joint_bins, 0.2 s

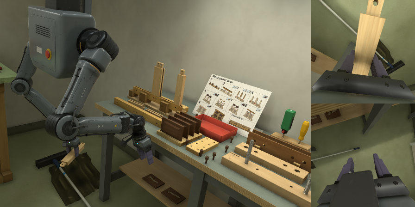R joints -42 10 6 126 6 -69 6, 250 -362 744, 27 -22 -94, -15 -97 18, 58. L joints -23 19 -28 77 3 -42 59, 188 233 493, 15 3 -99, -46 89 -4, 46. Torso joints 511. Base. Camera -579 -1133 1452, 69 63 -34, 70 -70 12

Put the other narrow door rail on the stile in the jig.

128 128 128 128 128 128 128 156 124 136 119 142 138 125 118 97 128 128 128 128
